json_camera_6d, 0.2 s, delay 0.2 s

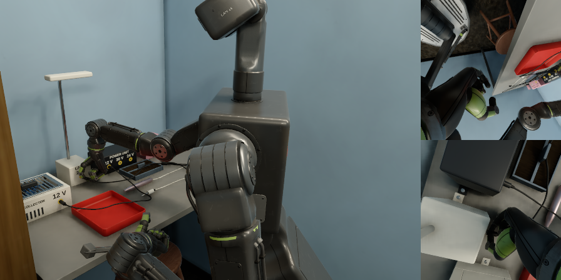R -487 156 1327, -64 77 -7, 55 52 65, 0, tips 16 35 107, 19 54 108, 6 45 63, -10 43 56, -22 42 51. L -160 224 932, 7 -51 86, -13 -86 -50, 14, tips 17 -27 106, 17 -67 107, 7 -44 74, -10 -41 66, -22 -39 59. Base. Camera 624, 2 -94 -33
{"right": {"position": [-0.487, 0.156, 1.327], "rotation": [-0.535, -0.382, 0.754, 0.553, 0.517, 0.654], "gripper": 0.000, "thumb": [0.016, 0.035, 0.107], "index": [0.019, 0.054, 0.108], "middle": [0.006, 0.045, 0.063], "ring": [-0.010, 0.043, 0.056], "little": [-0.022, 0.042, 0.051]}, "left": {"position": [-0.160, 0.224, 0.932], "rotation": [-0.989, 0.078, 0.125, -0.130, -0.859, -0.496], "gripper": 0.014, "thumb": [0.017, -0.027, 0.106], "index": [0.017, -0.067, 0.107], "middle": [0.007, -0.044, 0.074], "ring": [-0.010, -0.041, 0.066], "little": [-0.022, -0.039, 0.059]}, "base": [0.000, 0.000, 0.000]}

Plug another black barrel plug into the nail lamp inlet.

{"right": {"position": [-0.488, 0.156, 1.329], "rotation": [-0.533, -0.382, 0.755, 0.554, 0.517, 0.653], "gripper": 0.000, "thumb": [0.021, 0.060, 0.090], "index": [0.024, 0.032, 0.091], "middle": [0.006, 0.045, 0.063], "ring": [-0.011, 0.043, 0.056], "little": [-0.022, 0.042, 0.051]}, "left": {"position": [-0.160, 0.224, 0.933], "rotation": [-0.989, 0.076, 0.125, -0.129, -0.859, -0.496], "gripper": 0.014, "thumb": [0.017, -0.026, 0.106], "index": [0.017, -0.068, 0.107], "middle": [0.007, -0.044, 0.073], "ring": [-0.010, -0.041, 0.065], "little": [-0.021, -0.039, 0.059]}, "base": [0.000, 0.000, 0.000]}
